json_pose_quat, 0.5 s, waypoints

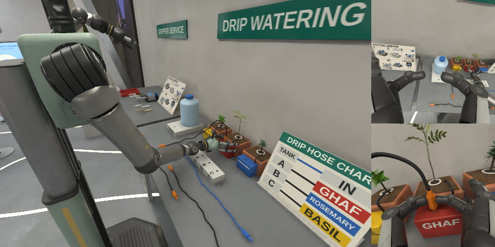R 700 -42 897, 100 0 -7, -1 -99 -13, 10, tips 0 -17 129, 23 77 145, 0 11 129, -23 80 145. L 363 458 1400, 85 -1 -53, 0 -100 2, 28, tips 0 24 129, 23 -102 129, 0 -22 131, -23 -102 129. Base. Camera 115 -714 1452, 38 80 -46, 90 -44 -3
{"right": {"position": [0.700, -0.042, 0.897], "rotation": [0.046, -0.730, 0.047, -0.681], "gripper": 0.010, "thumb": [0.000, -0.017, 0.129], "index": [0.023, 0.077, 0.145], "middle": [0.000, 0.011, 0.129], "ring": [-0.023, 0.080, 0.145]}, "left": {"position": [0.363, 0.458, 1.400], "rotation": [0.010, 0.875, 0.005, 0.484], "gripper": 0.028, "thumb": [0.000, 0.024, 0.129], "index": [0.023, -0.102, 0.129], "middle": [0.000, -0.022, 0.131], "ring": [-0.023, -0.102, 0.129]}, "base": [0.000, 0.000, 0.000]}

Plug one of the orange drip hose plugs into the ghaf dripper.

{"right": {"position": [0.697, -0.042, 0.889], "rotation": [0.046, -0.730, 0.048, -0.680], "gripper": 0.001, "thumb": [0.000, -0.004, 0.121], "index": [0.023, 0.078, 0.145], "middle": [0.000, -0.008, 0.117], "ring": [-0.023, 0.079, 0.145]}, "left": {"position": [0.364, 0.457, 1.400], "index": [0.023, -0.103, 0.129], "middle": [0.000, -0.022, 0.130], "ring": [-0.023, -0.103, 0.129]}}
